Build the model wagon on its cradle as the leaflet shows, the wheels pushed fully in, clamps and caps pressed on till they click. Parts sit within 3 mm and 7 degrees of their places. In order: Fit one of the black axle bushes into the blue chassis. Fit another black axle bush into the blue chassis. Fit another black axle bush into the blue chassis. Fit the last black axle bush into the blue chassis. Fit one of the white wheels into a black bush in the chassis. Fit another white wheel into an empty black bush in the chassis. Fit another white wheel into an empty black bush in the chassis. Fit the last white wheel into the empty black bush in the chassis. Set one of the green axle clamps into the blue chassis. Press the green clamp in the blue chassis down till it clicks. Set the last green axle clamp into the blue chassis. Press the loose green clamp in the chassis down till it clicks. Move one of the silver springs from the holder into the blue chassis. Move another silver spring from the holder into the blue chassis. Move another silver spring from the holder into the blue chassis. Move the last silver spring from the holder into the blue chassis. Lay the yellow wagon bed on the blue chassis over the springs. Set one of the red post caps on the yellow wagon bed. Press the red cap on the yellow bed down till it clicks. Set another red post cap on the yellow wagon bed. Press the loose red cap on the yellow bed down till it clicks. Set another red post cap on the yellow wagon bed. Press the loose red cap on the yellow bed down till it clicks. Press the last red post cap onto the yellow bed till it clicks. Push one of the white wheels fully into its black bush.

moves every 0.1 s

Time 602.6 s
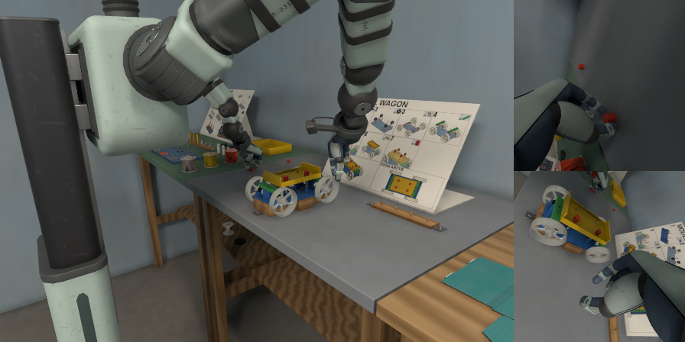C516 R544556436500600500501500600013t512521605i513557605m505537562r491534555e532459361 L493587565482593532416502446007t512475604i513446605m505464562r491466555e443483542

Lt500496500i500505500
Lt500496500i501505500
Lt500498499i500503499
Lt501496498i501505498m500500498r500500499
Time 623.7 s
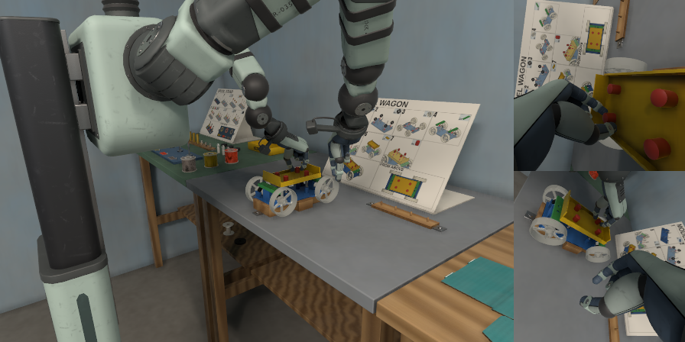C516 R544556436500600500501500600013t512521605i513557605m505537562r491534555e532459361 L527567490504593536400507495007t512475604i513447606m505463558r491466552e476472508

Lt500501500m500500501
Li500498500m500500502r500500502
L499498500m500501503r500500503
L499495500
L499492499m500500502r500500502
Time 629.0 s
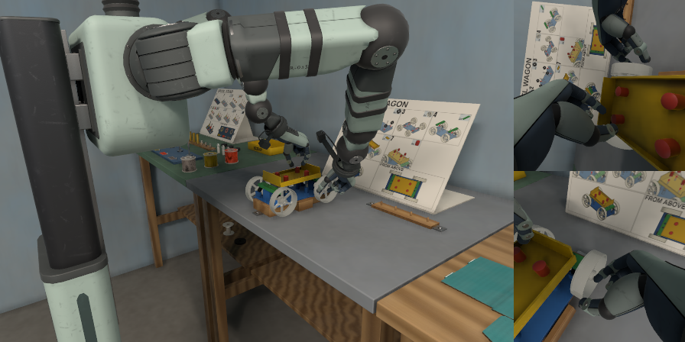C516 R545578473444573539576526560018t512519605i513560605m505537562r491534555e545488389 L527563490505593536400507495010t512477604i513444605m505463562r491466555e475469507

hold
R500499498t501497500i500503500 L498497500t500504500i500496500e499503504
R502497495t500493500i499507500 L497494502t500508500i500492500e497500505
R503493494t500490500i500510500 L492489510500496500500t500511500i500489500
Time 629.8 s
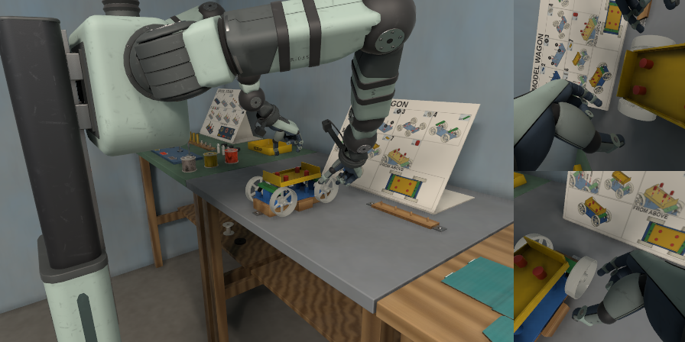C516 R548569468444573539576526560042t512503605i512577605m505537562r491534555e544481382 L520555501499593536402507480036t512494605i512427605m505463562r491466555e468462513

R513462478 L474488535500486500500t500508500
R514466478 L477491532500487500500
R512473481 L481494527500489500500e486498513
R509482486 L486498520500492500500e491503511
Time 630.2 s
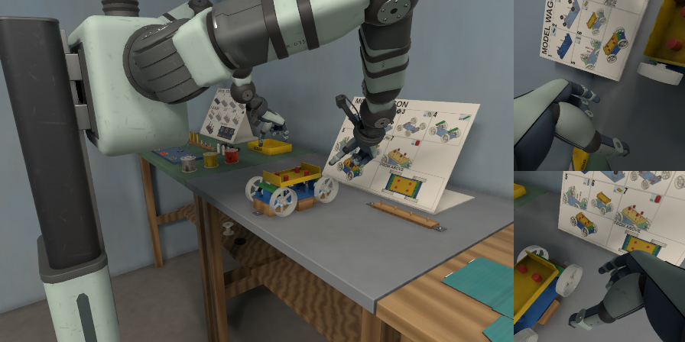C516 R554555459444573539576526560049t512498605i512580605m505537562r491534555e541473370 L510551516492593535408507462048t512502605i512420605m505463562r491466555e461459520

R506491490500500500500 L491502512500495500500
R503496495 L494502506
hold
hold
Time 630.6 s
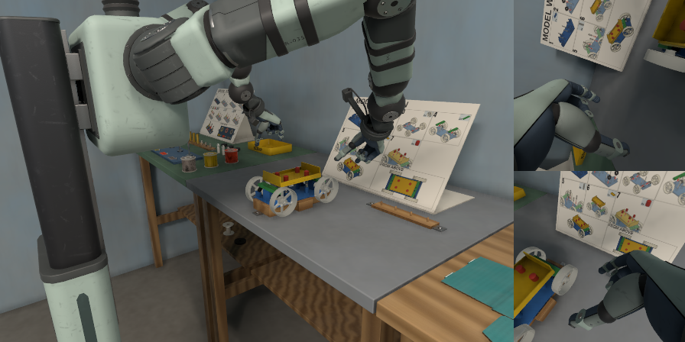C516 R556553456444573539576526560049t512498605i512580605m505537562r491534555e540472367 L508552519491593535410507458048t512502605i512420605m505463562r491466555e460460522

hold
L501500499495499499500t500497500i500505500
L504502497490498497500t500493500i500508500
L505505497486498496500t500490500i500511500
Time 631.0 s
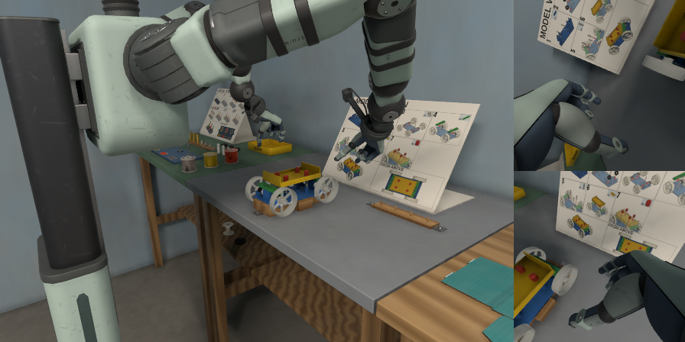C516 R556553456444573539576526560049t512498605i512580605m505537562r491534555e540472367 L510553518492597525411504455041t512498605i513425605m505463562r491466555e457460524

L506508497484498496500t500489500i500511500
L506510496483498496500t500490500i500511500
L506511496483498496500t500491500i500505500
L506512496483498496500t500492500i500505500
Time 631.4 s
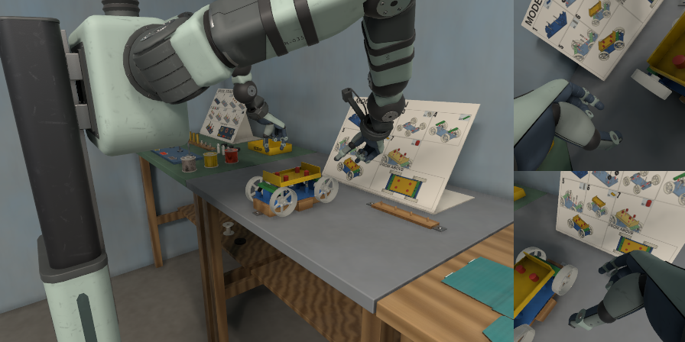C516 R556553456444573539576526560049t512498605i512580605m505537562r491534555e540472367 L513558515496600499412496452024t512486605i513436605m505463562r491466555e449466533

L506512496484498495500t500501500
L505512496484498495500t501499500i501506500m500500498r500500498
L505513496483498496500t500499500i500502500m500500501r500500501
L506513496483498496500m500500501r500500501
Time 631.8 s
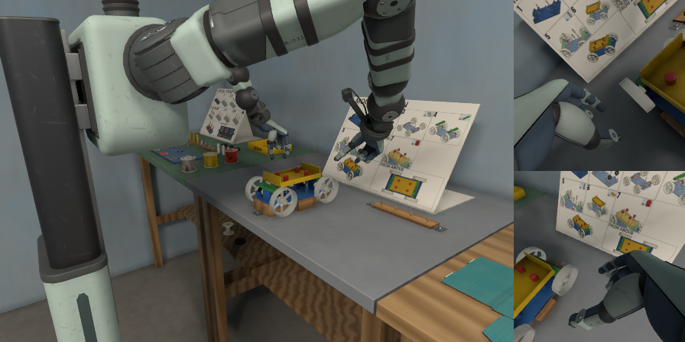C516 R556553456444573539576526560049t512498605i512580605m505537562r491534555e540472367 L516563513501597474414488451020t513484605i513440605m505463562r491466555e443474540

L506513496484498495500t500495499i500503499m500500499r500500499e488526511
L506514496484498495500t500499500i500499500m500500501r500500501
L505515496483498496500t500499500
L506515496483498496500m500500501r500500501
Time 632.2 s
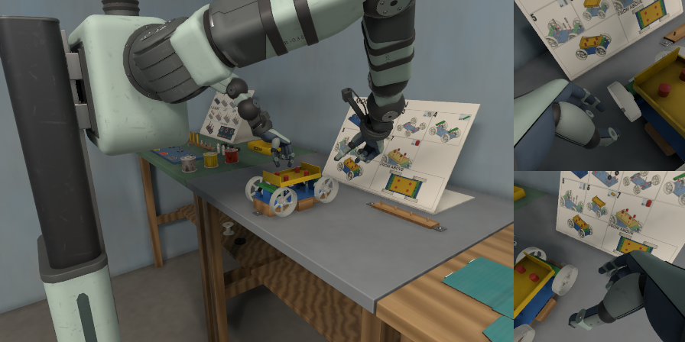C516 R556553456444573539576526560049t512498605i512580605m505537562r491534555e540472367 L519569510507587451414480452018t513482605i513440605m505463563r491466556e439485544

L506516496484498495500
L505515496486498496500
L504514497488498497500
L502511498491499497500
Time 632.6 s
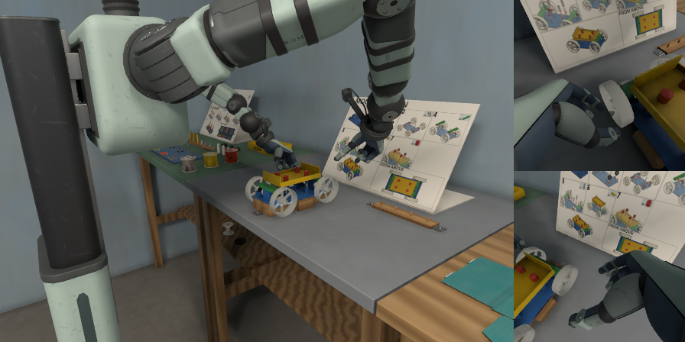C516 R556553456444573539576526560049t512498605i512580605m505537562r491534555e540472367 L522576508513575434415474455018t513482605i513439605m505463562r491466556e438494545

L501509498495499498500
L500504499498499499500
hold
hold
L499500499
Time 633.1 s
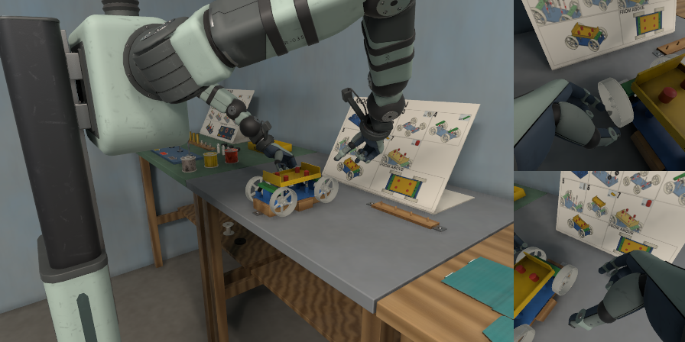C516 R556553456444573539576526560049t512498605i512580605m505537562r491534555e540472367 L522577508514572432415474455018t513482605i513439605m505463562r491466556e438497545

hold
L501500498
L502499496499500500500
L502499495
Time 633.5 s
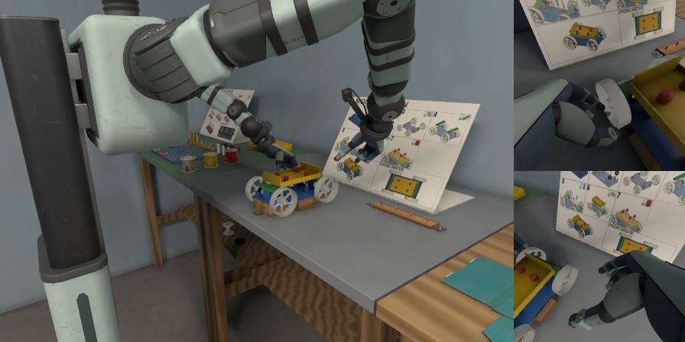C516 R556553456444573539576526560049t512498605i512580605m505537562r491534555e540472367 L523578507514572432415474455018t513482605i513439605m505463562r491466556e438497544

L502500494
L502500494500501500500
L502500495
hold
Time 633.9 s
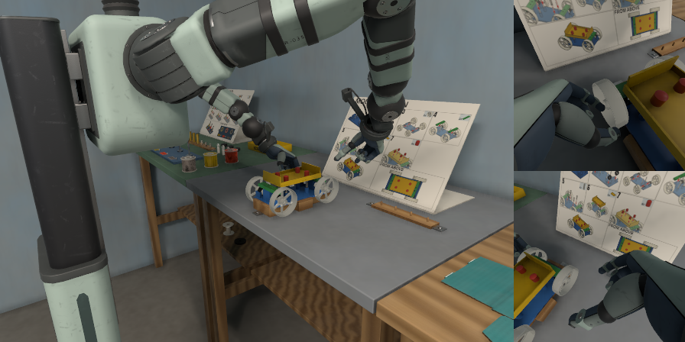C516 R556553456444573539576526560049t512498605i512580605m505537562r491534555e540472367 L524578505513571431414473456018t513482605i513439605m505463562r491466556e440497544

hold
hold
L499499499
L498499501t500504500i500496500
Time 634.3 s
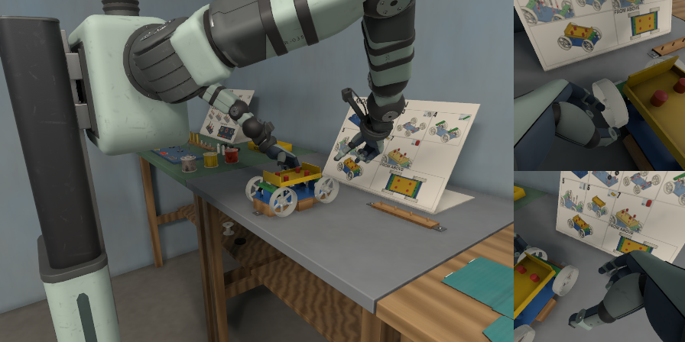C516 R556553456444573539576526560049t512498605i512580605m505537562r491534555e540472367 L524578505513571431414473456018t513482605i513439605m505463562r491466556e440497544

L496498504t500507500i500492500
L495496505t500510500i500489500
L495491505t500511500i500489500
L491485505t500512500i500489500
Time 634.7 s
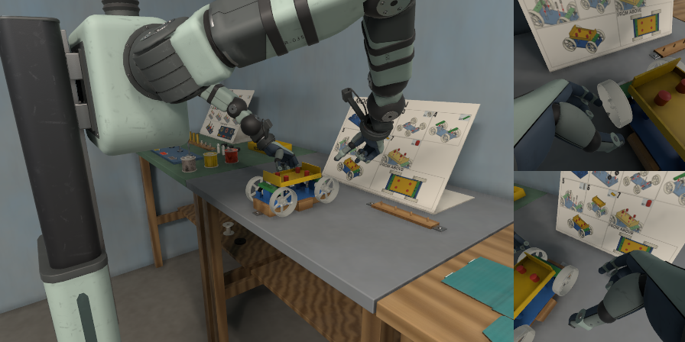C516 R556553456444573539576526560049t512498605i512580605m505537562r491534555e540472367 L523575507513572431414474456035t512493605i513427605m505463562r491466556e438496545

L483481505t500511500i500491500
L474480506
L466480508
L464483509e460495505
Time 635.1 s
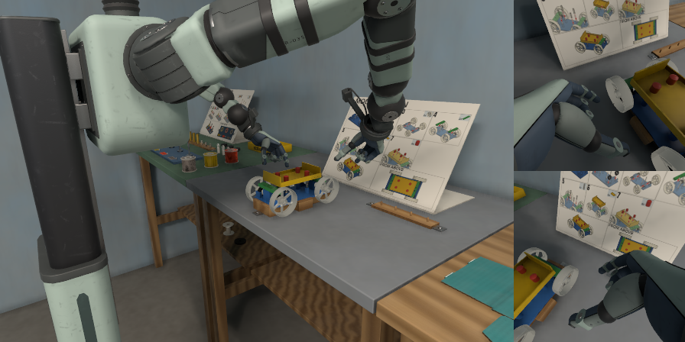C516 R556553456444573539576526560049t512498605i512580605m505537562r491534555e540472367 L511567511514572432414474456048t512502605i513420605m505463562r491466556e426490548

L467487508e462498503
L474493506e472498501
L483498503
L490501501
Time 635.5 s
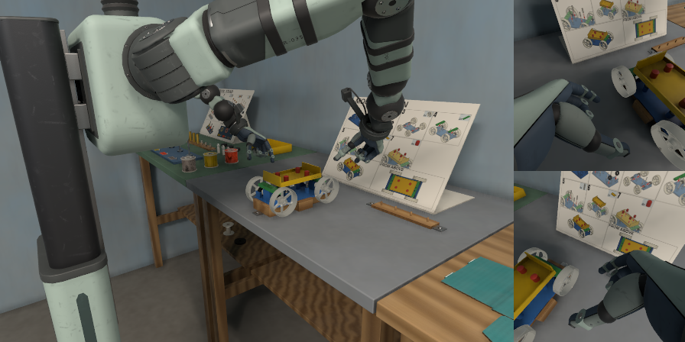C516 R556553456444573539576526560049t512498605i512580605m505537562r491534555e540472367 L501564514513572432414474456048t512502605i513420605m505463562r491466556e413490549

R500500499 L496501500
hold
hold
hold
R486503497499498501500t500502500i500497500 L495501486498503502500t500497500i500504500
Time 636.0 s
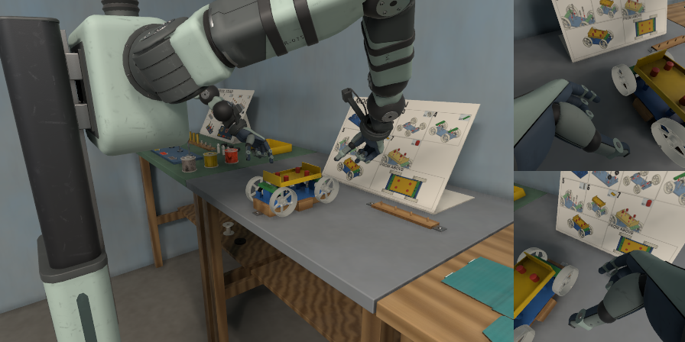C516 R556553456444573539576526560049t512498605i512580605m505537562r491534555e540472367 L501565514513572432414474456048t512502605i513420605m505463562r491466556e412490549

R473508495498497503500t500506500i500494500 L490504471495505504500t500494500i500507500
R465514493498496504500t500509500i500491500 L487511461494507506500t500491500i500510500
R462520492498495505500t500510500i500489500 L487517458494508507500t500489500i500511500
R461523493498495505500t500510500i500489500 L489519462495507506500t500490500i500511500
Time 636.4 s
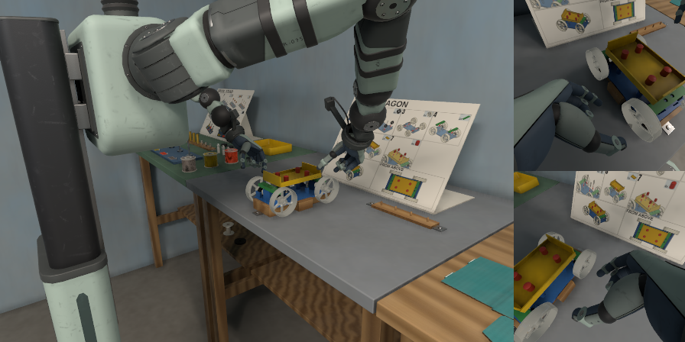C516 R542559454437570534570532563036t513506605i513571606m505537562r491534555e540474367 L495569499500567426413463467035t512494605i513430605m505463562r491466556e417491549

R462524493497495505500t500509500i500489500 L490519468495506505500t500491500i500505500
R462524493497495505500t500508500i500496500 L492516478496504503500t500492500i500505500
R462525493498495505500t500503500i500498500 L495511488498502502500t500502500
R467523494498496504500t501504499i501491498 L497506494t500500499i500507499m500500498r500500498
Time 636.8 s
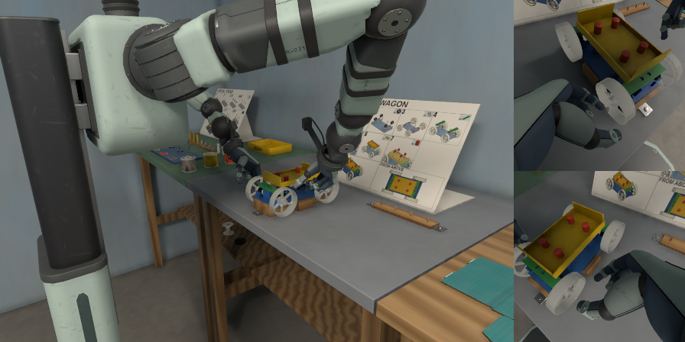C516 R525570452430566526562540567023t512515605i513563606m505537562r491534555e542479371 L491576489491563422414457475022t512485605i513437605m505463562r491466556e423495548

R473520495498497503500t500500499i500498500 Lt500499500i500502500m499500500r501500500
R481516496499498503500t500503500e503515506 Lt500495500
R489511498t500509499i500494499m500500499r500500499 Lt500498500i500501500m500500501r500500501
R496506499t500500501i500501500m500500501r500500501 Lt500496499i500504499m500500498r500500499
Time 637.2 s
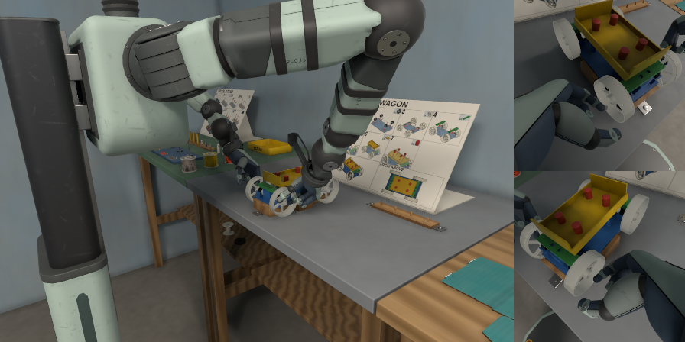C516 R516577451426564523559543568017t513518604i513559605m505537562r491534555e544485374 L491577488491562422414456475019t512484605i513440605m505463562r492466555e424495548

R498501499t500499500 Lt500499500i500501500m501500500r499500500
Rm500500501r500500501 Lt500499500i500499500m500500501
Rt500499500 Lr500500501
hold
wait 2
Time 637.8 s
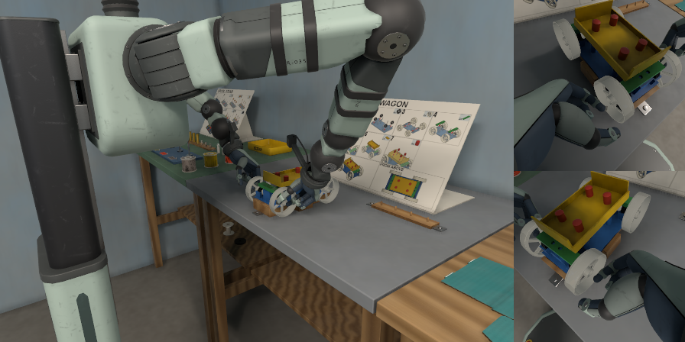C516 R516578451426564523559543568019t513518605i513560605m505537563r491534556e544485374 L491577488491563422414456475018t513482604i513440605m505463563r492466556e424495548

R500500499
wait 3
R499499500 L500499499
R498499502 L502499497
R497500503 L503500496
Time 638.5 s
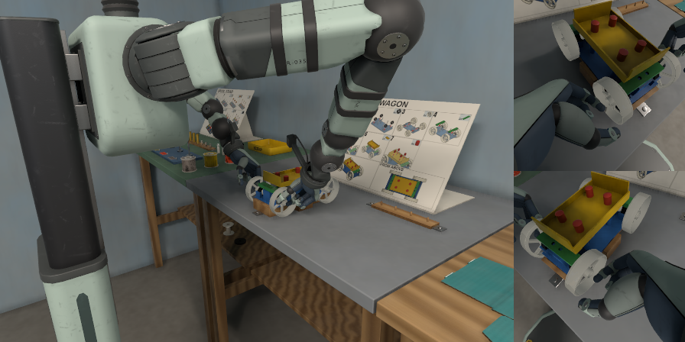C516 R516578451426564523559543568019t513518605i513560605m505537563r491534556e544485374 L492577488491563422414457475018t513482604i513440605m505463563r492466556e424495548

R497500503 L503500495501501500500
R497499503 L503499495
R497499502 L502499495
R497500501499500501500 L501500496
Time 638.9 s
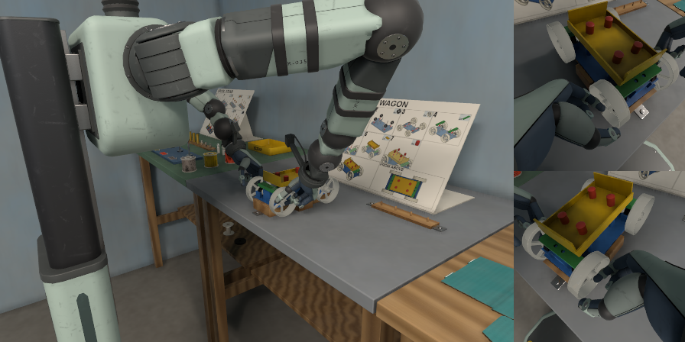C516 R515578453426563523559544568019t513518605i513560605m505537563r491534556e544485376 L493577486491563423413457475018t513482604i513440605m505463563r492466556e427495548

hold
R499500500500500500500 L500499499
Li500499501
hold
Li499498501
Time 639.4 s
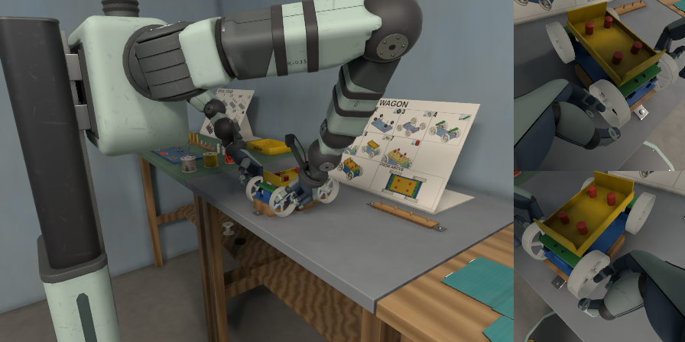C516 R515578453426563522558544568018t513518605i513560605m505537563r491534556e544485376 L493577486491563423413457475017t513482604i513441605m505463563r492466556e427495548

R500499498t500497500i500505500 L498499500t500504500i499493500
R501498496t500493500i499510500 L497499503t500507500i500489500
R503496494t500490500i500512500 L495496505t500510500i500487499
R503491494t500489500i500511500 L495491505t500511500i500489500
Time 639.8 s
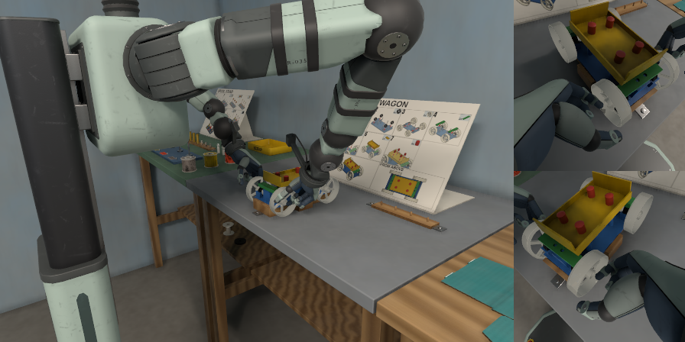C516 R516577451426563522558544568028t512512605i512568605m505537563r491534556e544485375 L492576487491563423413457475028t512488604i512431605m505463563r492466556e426494548

R505484490t500488500i500510500 L493487508t500512500i500491500
R510478483t500489500i500509500 L488484515t500511500i500492500
R516473476 L482482524
R521470470 L477483530
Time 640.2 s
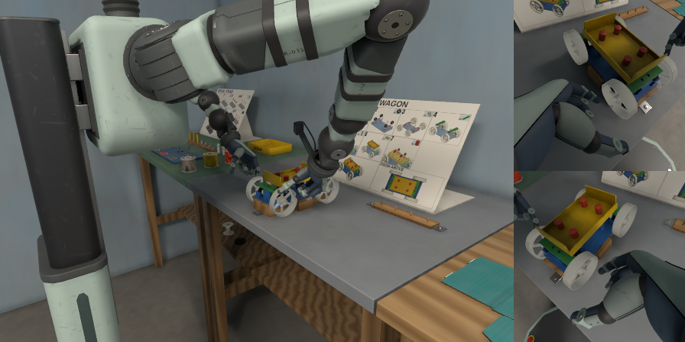C516 R520568444426563523559544568047t512499605i512580605m505537563r491534556e540478364 L488570494491563423413457475047t512501605i512420605m505463563r492466556e416490549

R523470466 L475485534e460498497
R523472464 L475487535
R523475466e480498463 L476490533
R521479470 L479493529
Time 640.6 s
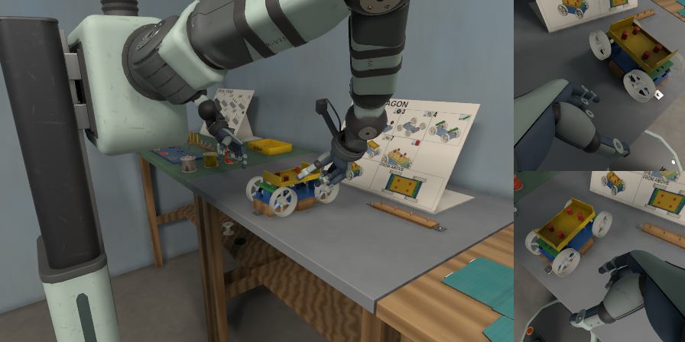C516 R530556429426563523559544568049t512498605i513581605m505537563r491534556e531474346 L478564510491563423413457475048t512502604i512419605m505463563r492466556e399490547

R517486475 L483497523
R512493482 L488501515
R507498490 L493502508
hold
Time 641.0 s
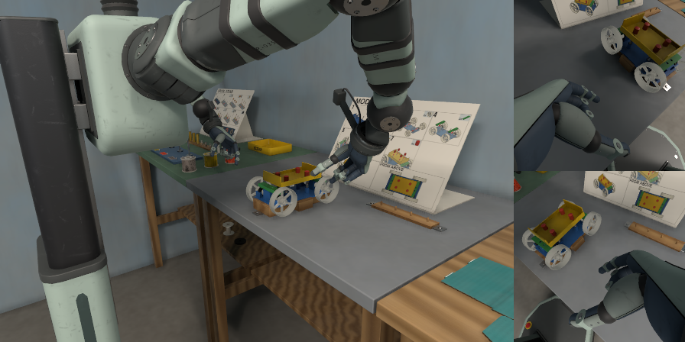C516 R535552421426563523558544568049t512498605i513581605m505537563r491534556e526475339 L473564517491563423413457475048t512502604i512419605m505463563r492466556e394490546

R500499498
R499499499
hold
hold
hold
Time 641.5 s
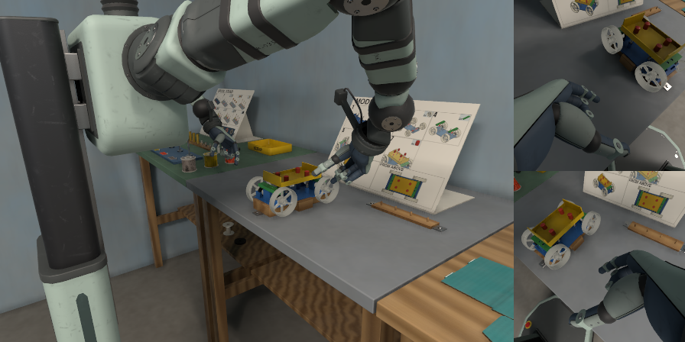C516 R535552421426563523558544568049t512498605i513581605m505537563r491534556e526475339 L472564517490563423413457475048t512502604i512419605m505463563r492466556e394490546

L500500500
hold
L500499499
hold
hold
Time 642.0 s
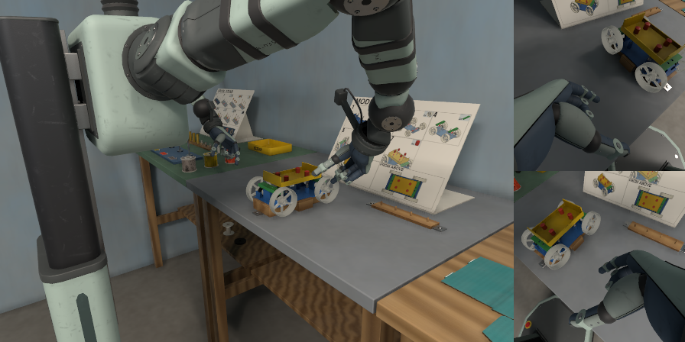C516 R535552421426563523558544568049t512498605i513581605m505537563r491534556e526475339 L473564517490563423413457475048t512502604i512419605m505463563r492466556e394490546

L507496495505502499500t500498500i500502500
L516492491510504498500t500495500i500506500
L522492488514505498500t500492500i500509500
L525494486516506498500t500490500i500510500
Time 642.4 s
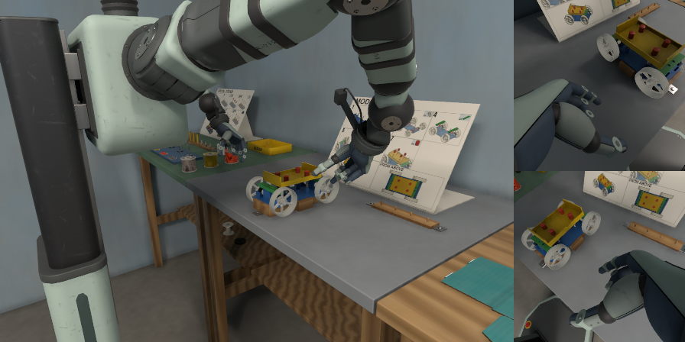C516 R535552421426563523558544568049t512498605i513581605m505537563r491534556e526475339 L480562514488575435411463474039t512497605i512426605m505463563r492466556e400487547

L526495485517506498500t500489500i500511500
L525495486516506497500t500490500i500511500
L525496486516506497500t500491500i500511500
L525497486517506498500t500491500i500511500
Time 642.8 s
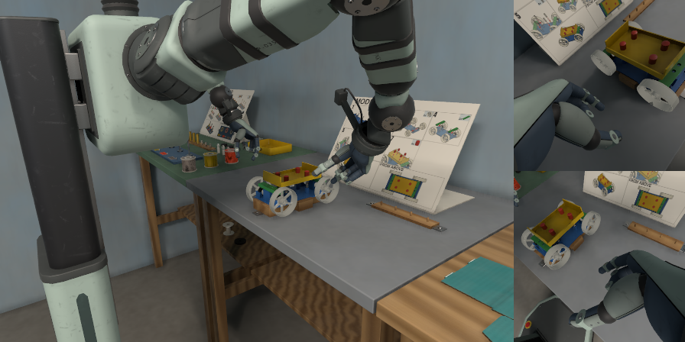C516 R535552421426563523558544568049t512498605i513581605m505537563r491534556e526475339 L492561508487589457407474475021t512485605i512439605m505463563r492466556e416480548

L525497486517506498500t500491500i500506500
L525497485516506497500t500490500i500505500
L525498485516506497500t500499500e544489488
L524499486517506497500t501498499i501507499m500500498r500500498e545490484
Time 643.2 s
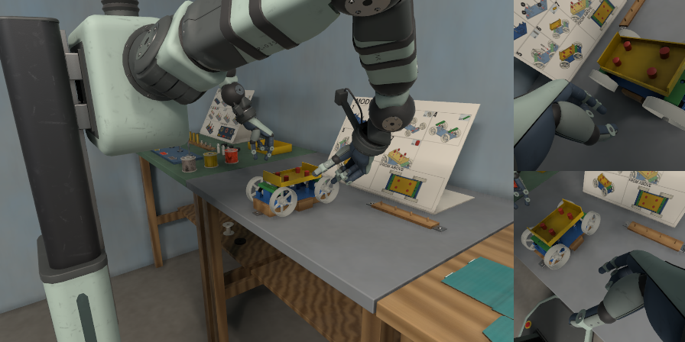C516 R536552421426563523558544568049t512498605i513581605m505537563r491534556e526475339 L503560502488598481404484479010t512477605i513445605m505463563r492466556e435474543

L524499486517506497500t500499500i500503500m500500499r500501500e547490479
L524499486517506498500m501500500r500501500
L524500486516506498500t500496499i500502499m500500499r500500499
L524500486516506497500t500498500i500499500m500500501r500499500
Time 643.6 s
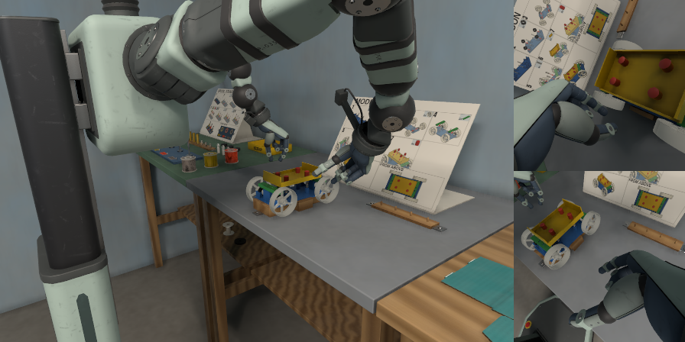C516 R536552421426563523558544568049t512498605i513581605m505537563r491534556e526475339 L514560496492599507401493485006t513475604i513449605m506463561r492466555e455469531

L524500486517506497500i500499500
L523501487516506497500r500500501
L521502488514505498500
L517503491513504498500
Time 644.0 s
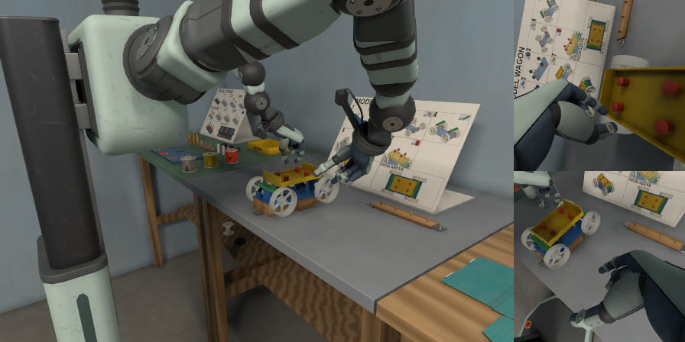C516 R536552421426563523558544568049t512498605i513581605m505537563r491534556e526475339 L524561491498595530400500493006t513474604i513447605m505463562r492466555e470468515

L512503493509504498500
L507503495506503499500
hold
L500500500
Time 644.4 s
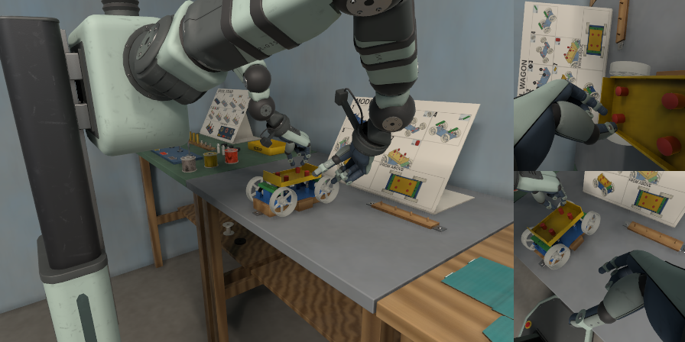C516 R536552421426563523558544568049t512498605i513581605m505537563r491534556e526475339 L527562489500593537400502496006t513474605i513447605m505463562r492466555e475469508

hold
hold
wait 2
L498500501
L497500501
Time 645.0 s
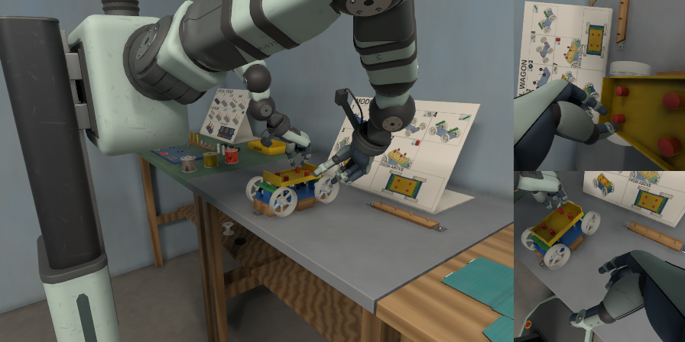C516 R536552421426563523558544568049t512498605i513581605m505537563r491534556e526475339 L527562489500593537400502496006t513474605i513447605m505463562r492466555e475469508

hold
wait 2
Lt500496500i500503500
Lt500495500i500504500
Lt500495500
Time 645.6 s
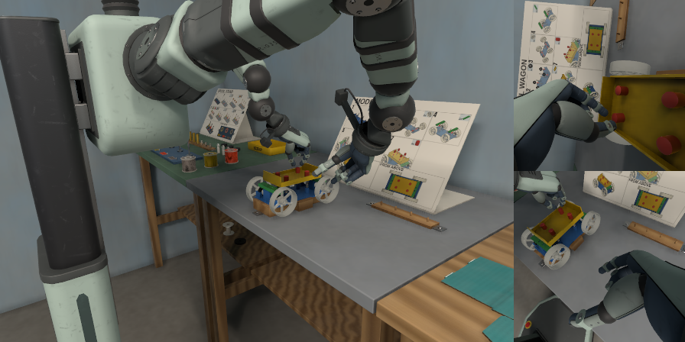C516 R536552421426563523558544568049t512498605i513581605m505537563r491534556e526475339 L527562489500593537400502496001t513471605i513450605m505463562r492466555e475469508

Lt500498499
Lt501489496i502510496m500500498r500500499
Lt500499500i500502500m499500500r499500500
Lt500492498i501507498m500500499r500500499
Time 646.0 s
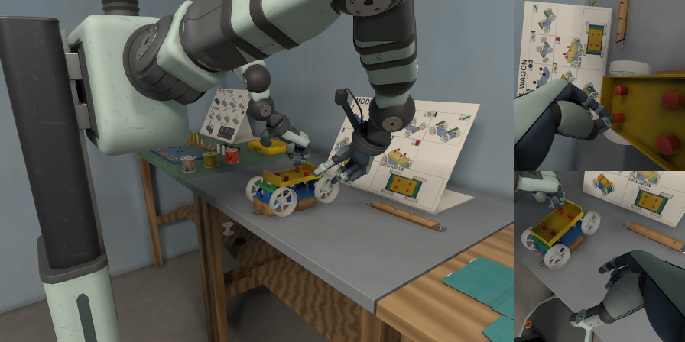C516 R536552421426563523558544568049t512498605i513581605m505537563r491534556e526475339 L527562489500593537400502496000t513466603i514455604m505463562r491466555e475469508

Lt500492497i501507497m500500497r500500497
Lt500503501i500498501m500500501r500500501
Lt500501500i500500501m500500501r500500501
L499500501i500501500m500500499r500500499
L499501502t500502501i500499501m500500501r500500501
L499503502
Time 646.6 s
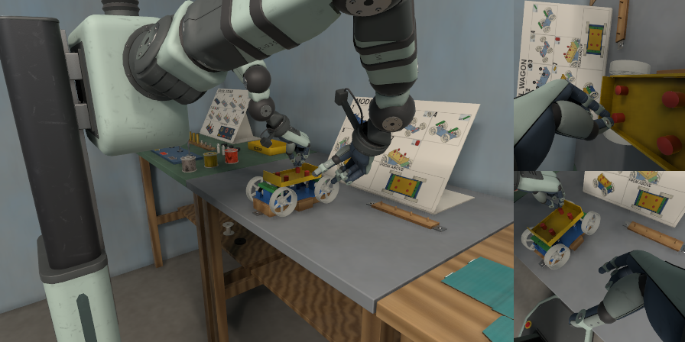C516 R536552421426563523558544568049t512498605i513581605m505537563r491534556e526475339 L527563490500593537400502496000t513467604i514455605m505463560r491466554e475470508

L499506501
L499507500
L498507500
L498507500
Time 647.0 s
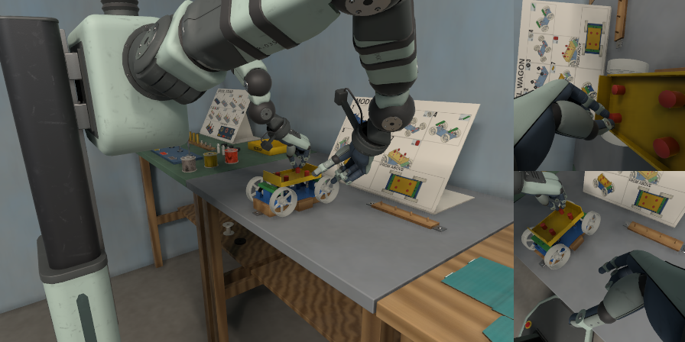C516 R535552421426563523558544568049t512498605i513581605m505537563r491534556e526475339 L528565490501593537400503496000t512469604i514453606m505464562r491466556e476471508

L498508500i500500499
hold
hold
Lt503499500
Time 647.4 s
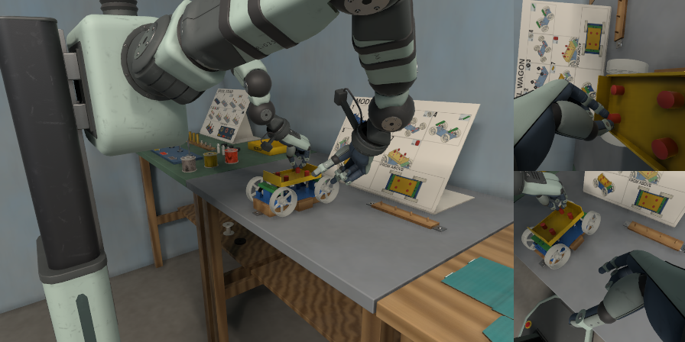C516 R535552420426563523558544568049t512498605i513581605m505537563r491534556e526475340 L528565490501593537400503496000t510469604i514453605m505463562r491466556e476471508

Lt503498500
Lt503493498i501505498m500500499r500500499
L498508501i501506498m500500497r500500498
L498509501r500500497
